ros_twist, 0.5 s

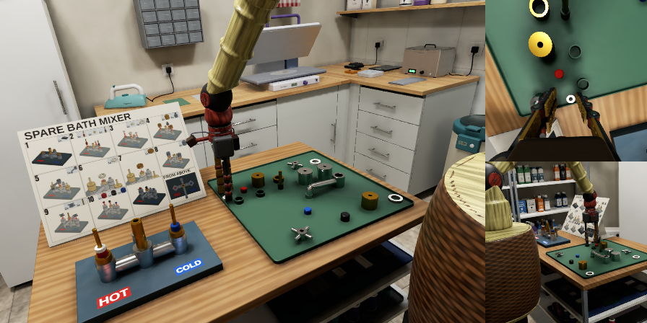R 688 179 29, 0 0 -100, -94 34 0, 42. Base. Camera -20 533 486, 78 -46 -42, -54 -84 -7

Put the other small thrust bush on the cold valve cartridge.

twist: {linear: {x: 0.013, y: -0.004, z: 0.001}, angular: {x: 0.00, y: 0.00, z: 0.00}}
gripper: {position: 0.007}
cmd_vel: {linear: {x: 0.000, y: 0.000}, angular: {z: 0.000}}
